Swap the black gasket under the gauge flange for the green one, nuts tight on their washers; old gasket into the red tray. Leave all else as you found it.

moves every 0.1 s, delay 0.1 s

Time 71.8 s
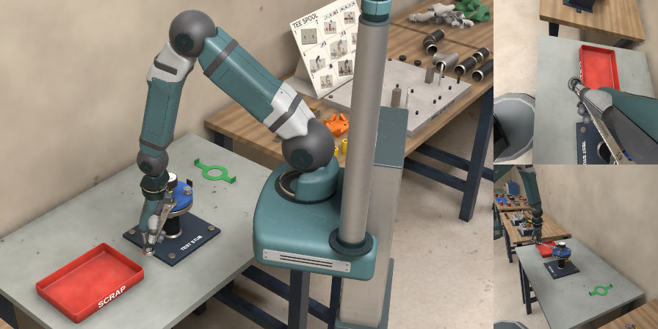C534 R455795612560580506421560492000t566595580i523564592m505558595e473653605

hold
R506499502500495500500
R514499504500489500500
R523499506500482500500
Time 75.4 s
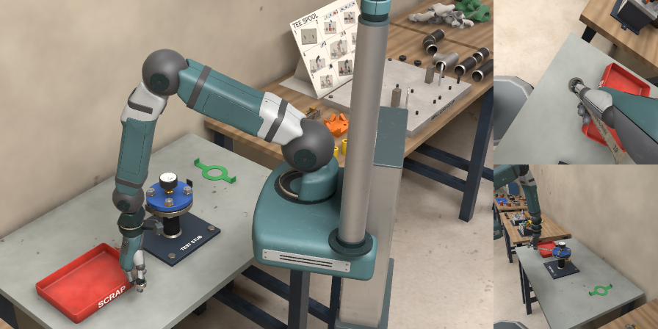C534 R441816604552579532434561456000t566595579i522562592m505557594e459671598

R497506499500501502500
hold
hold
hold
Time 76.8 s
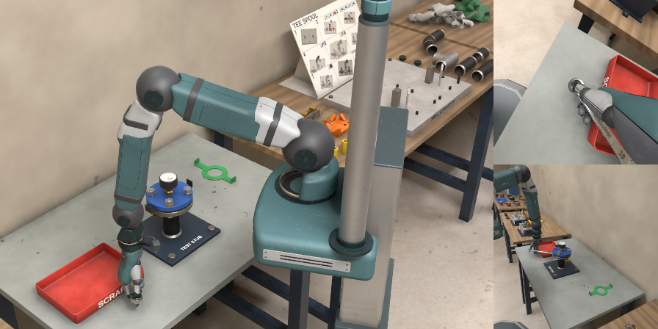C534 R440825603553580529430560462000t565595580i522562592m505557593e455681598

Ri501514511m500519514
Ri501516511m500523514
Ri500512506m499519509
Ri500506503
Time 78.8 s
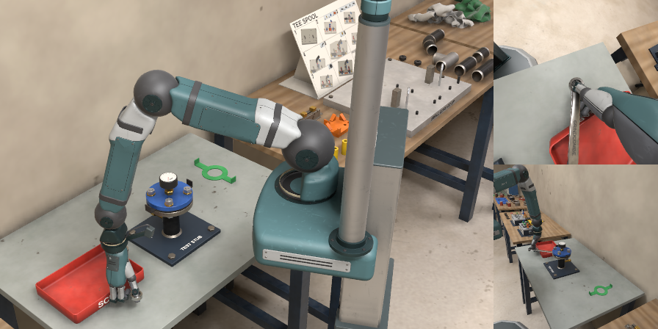C534 R427822604522580556471560425000t564596580i523580605m505584611e454681593

R500491500
R500495500
hold
hold
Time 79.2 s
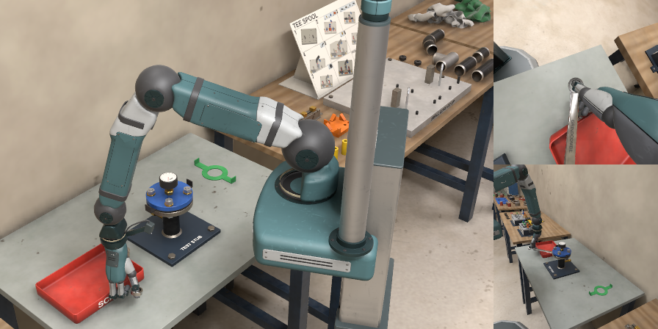C534 R427819604522580556471560426000t564595580i523580605m505584611e455678593

Rt501500500
R500501500
R500505500
R500509500
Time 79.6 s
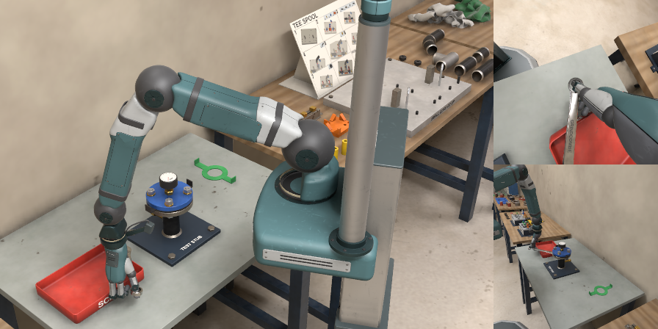C534 R427819604522580556471560426000t564595580i523580605m505584611e455678593

R500511500
R500511500
R499509499500497500500
R497507498500493500500
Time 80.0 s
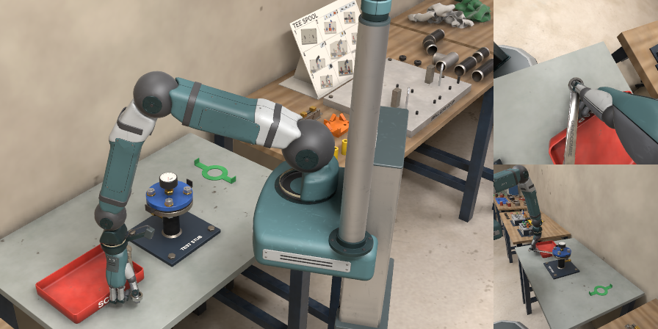C534 R427823604522580556471560425000t564596580i523580605m505584611e454682593

R492503495500485500500
R489501493500480500500
R494499495500488500500
R502499500500502500500
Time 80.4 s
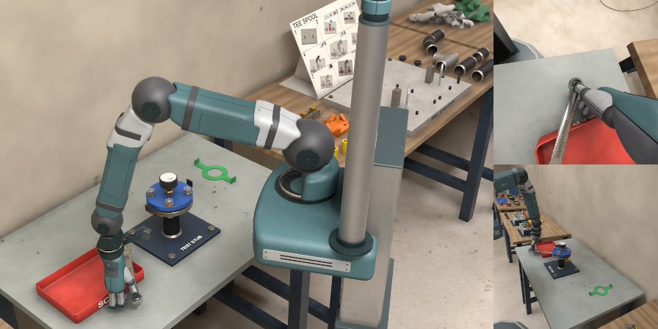C534 R423825602509580559487560421000t564596580i523580605m505584611e453684591

R510498504500516500500
R514497507500525499500t501500499
R514497507500526499500
R511497505500520500500
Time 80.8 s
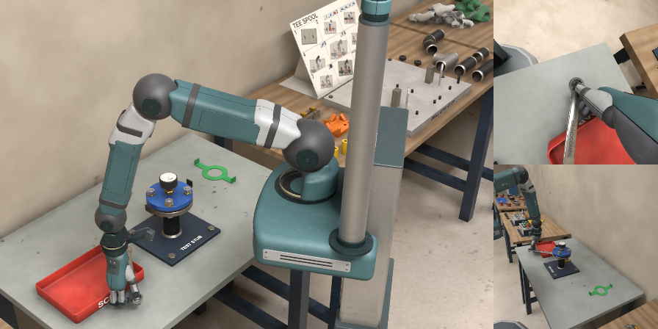C534 R428824604524580555469560426000t564596580i523580605m505584611e454683593

R502497501500503500500t502500499
R493496498500487500500
R487496495500479500500
R487496495500479500500
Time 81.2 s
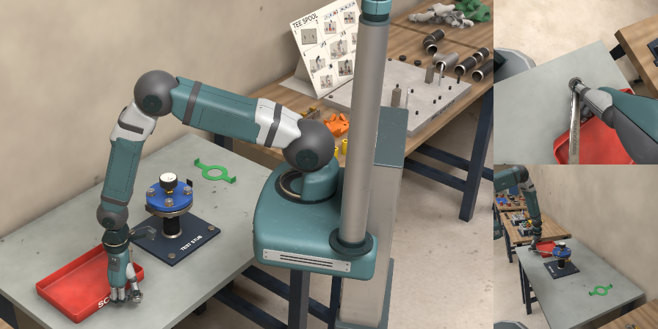C534 R428823604523580556470560426000t565596579i523580605m505584611e454682594

R494495498500489500500
R501493501500501500500
R505492503500509500500
R505492503500511499500t500499500
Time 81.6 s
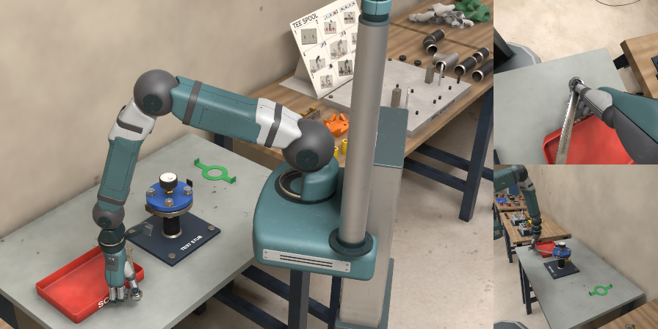C534 R426820603517580558477560423000t565596579i523580605m505584611e454680592

R504495502500507499500
hold
Rt501500501
Rt500500501
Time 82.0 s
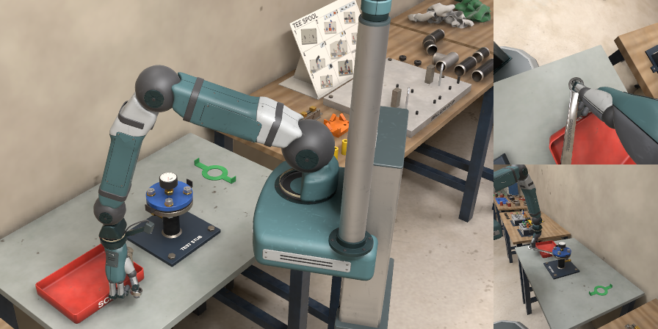C534 R427819604522580556471560425000t564595579i523580605m505584611e455678593

hold
R500505500t501500500
R500513500t501500500
R502515501500503500500
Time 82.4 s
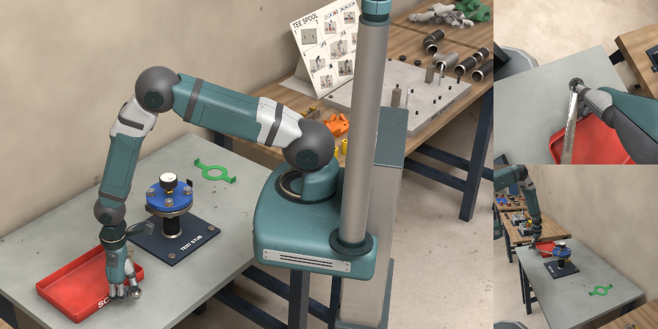C534 R427820604522580556471560425000t564596580i523580605m505584611e455679593

R504509502500507500500t498501499
R506503502500509500500t498501499
R506500502500510500500
R506500502500510500500t503498499
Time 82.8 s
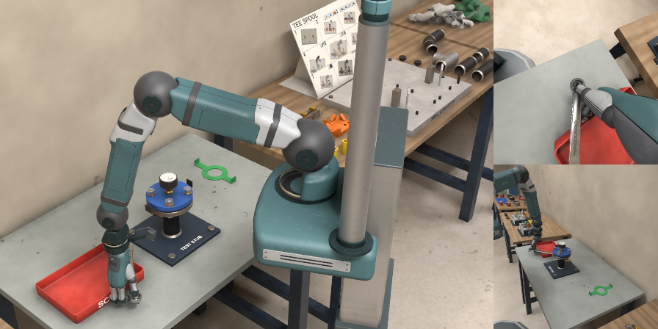C534 R429824604527580554465560428000t561597580i523580605m505584611e454682594

R506500502500510500500t505498499
R507500501500510500500t505498499
R507500501500510500500
R506500500500510500500t502499500
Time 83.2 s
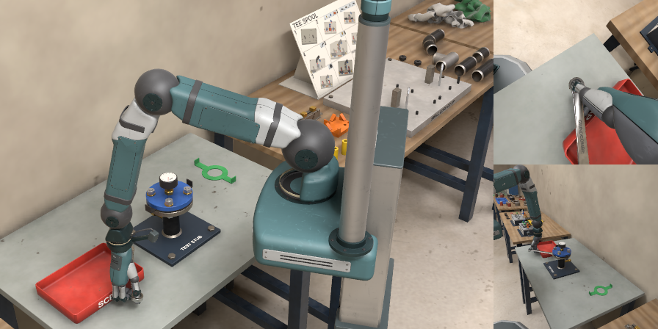C534 R432824605534580549454560434000t565595579i523580605m505584611e454682595

R506499500500510500500
R506499500500509500500
R506500501500508500500
R505500500500508500500
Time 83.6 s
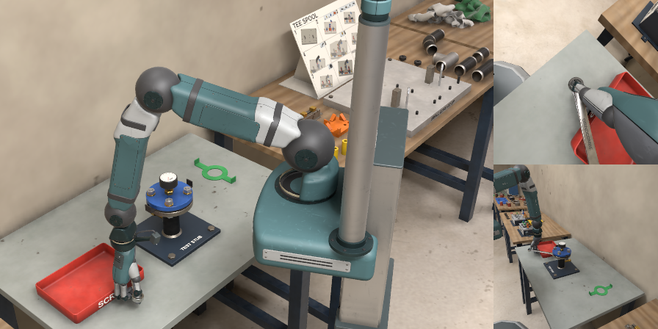C534 R435823605540580544446560441000t566595580i523580605m505584611e455681596

R504499500500508500500
R505499500500508500500t500501500
R505499500500508500500
R504496500500506500500t499501500
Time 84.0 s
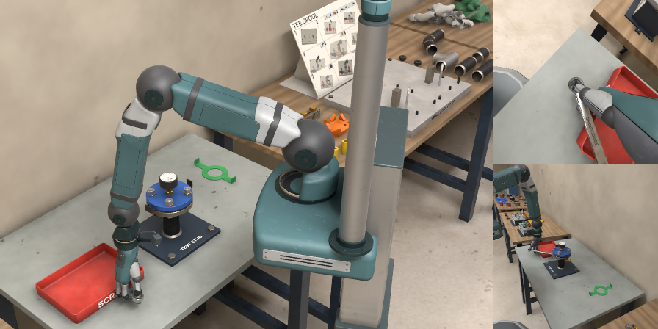C534 R437823604545580540440560448000t566595580i523580605m505584611e455680597

R502490501500504500500t500499500
R501484502500503499500
R500481502t501499500
R499479503500501500500t500499500
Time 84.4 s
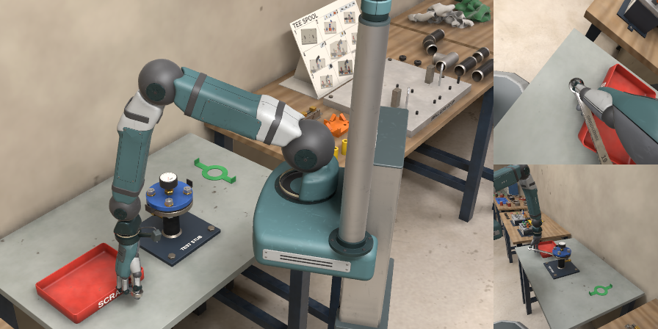C534 R438819605548580537437560451000t565595580i523580605m505584611e456677598

R499479503500501500500t499500500
R499479505500502500500i500500499
R498480506t500501500
R498480507500502500500t499501500
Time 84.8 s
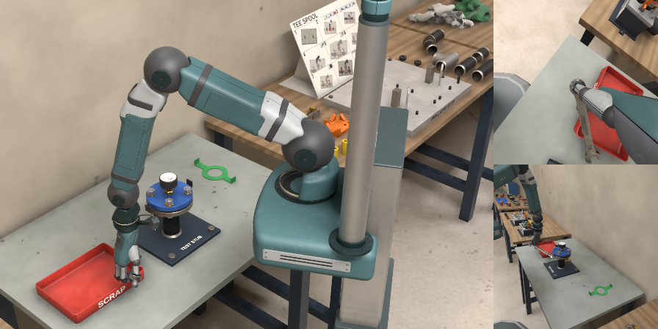C534 R437810606548580536436560453000t564595580i523581605m505584611e460670598

R498482506t500501500
R498486505
Rt501500500i500498500
hold
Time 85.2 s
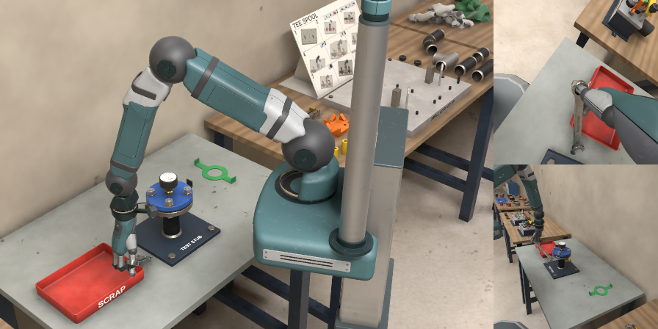C534 R437804609549580535435560453000t563596580i523582605m505584611e463665599

hold
Rt501499499
Ri500497499
hold
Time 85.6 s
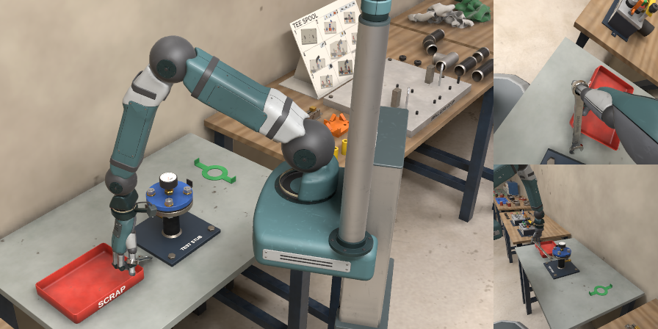C534 R437804609549580535435560453000t563596580i523581605m505584611e463664599

R500501499t502499500
R501507497i499498499
R502512495500499500500
R502515494
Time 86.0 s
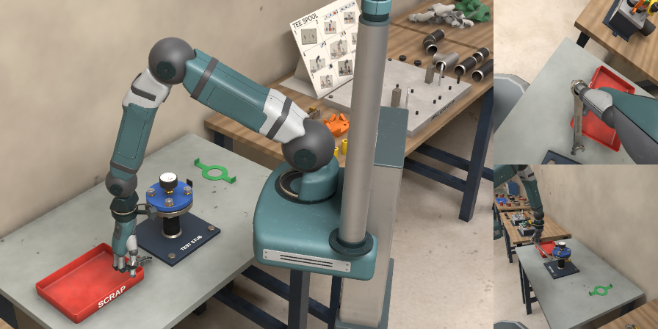C534 R437806608549580535435560453000t565595580i523580604m505584611e462665599

R502516494500499500500
R502517495500499500500
R502516496i500500501
R501516497500499501500
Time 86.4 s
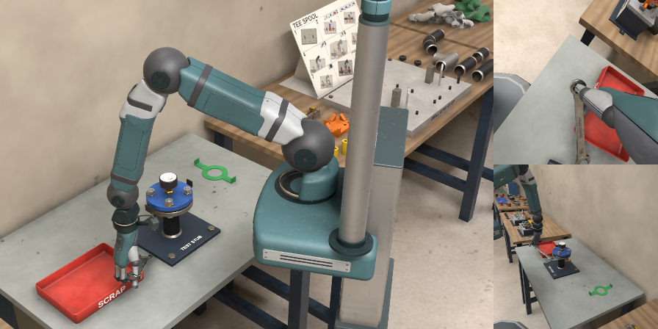C534 R438813606549580536436561452000t565595580i523579604m505584611e459670598

R501517497t499500500
R501517498500499500500
R501517498500499500500
R500516499t499501500i500501500
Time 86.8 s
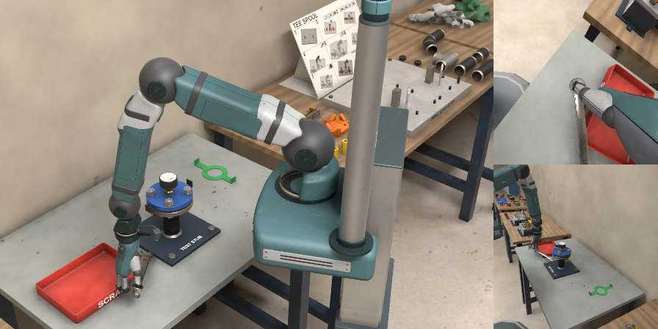C534 R438819605548580537437560451000t565595580i523579605m505584611e457676598

R500515499
hold
hold
hold
